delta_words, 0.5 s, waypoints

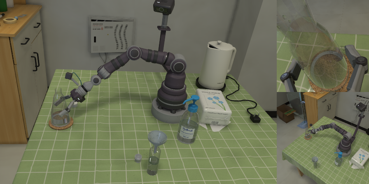R -270 610 860, -73 56 -38, -46 0 89, 70. Camera 680, 4 50 86, 100 -9 0

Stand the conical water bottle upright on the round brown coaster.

R down 1 tipaway 1 open 22
